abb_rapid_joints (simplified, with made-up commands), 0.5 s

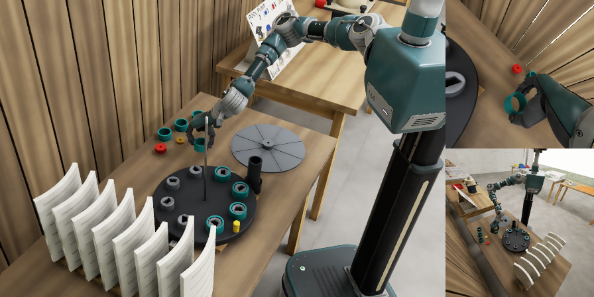R joints 46 65 -82 99 21 -57 94, 507 -346 768, 1 0 -100, 85 -53 1, 45, tips 16 13 124, 24 73 125, 6 73 126, -10 41 58, -21 40 52. Torso joints 732. Base. Camera 754 883 1801, -20 -74 -64, -97 22 4
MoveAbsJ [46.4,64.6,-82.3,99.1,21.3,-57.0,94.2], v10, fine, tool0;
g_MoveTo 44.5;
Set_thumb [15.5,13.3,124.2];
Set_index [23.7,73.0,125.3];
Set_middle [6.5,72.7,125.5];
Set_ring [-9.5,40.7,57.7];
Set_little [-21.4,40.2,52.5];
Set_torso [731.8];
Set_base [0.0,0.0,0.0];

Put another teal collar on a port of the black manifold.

MoveAbsJ [52.2,57.1,-83.4,102.2,23.8,-59.4,83.0], v300, fine, tool0;
g_MoveTo 29.6;
Set_thumb [16.4,32.3,121.2];
Set_index [22.6,63.5,123.5];
Set_middle [6.3,62.7,122.9];
Set_ring [-10.5,41.6,56.8];
Set_little [-21.5,41.6,51.2];
Set_torso [733.2];
Set_base [0.0,0.1,0.0];
